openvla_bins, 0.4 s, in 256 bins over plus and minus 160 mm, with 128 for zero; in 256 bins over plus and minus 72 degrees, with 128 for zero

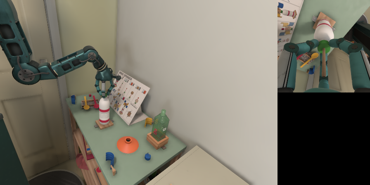R -202 8 784, -11 90 43, -78 19 -59, 27, tips 0 -22 153, 19 11 152, -18 11 153. Base. Camera 587, 11 -90 -43

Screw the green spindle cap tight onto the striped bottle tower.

127 128 128 134 83 106 62 128 123 128 131 130 128 123 131 128 128 128 128
